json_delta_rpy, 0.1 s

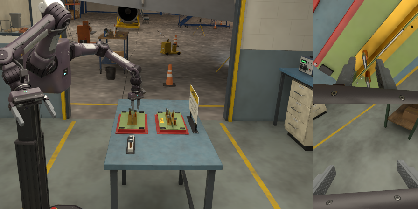R 228 -671 445, 59 -54 -60, -67 -74 1, 110. L 488 465 102, -1 0 -100, -79 -61 1, 35. Base. Camera 653 -1698 853, 0 95 -31, 100 2 3

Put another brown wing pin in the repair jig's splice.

{"left": {"position": {"x": -0.3, "y": -19.8, "z": 8.9}, "rotation": {"roll": 0.0, "pitch": -0.1, "yaw": 2.6}}}
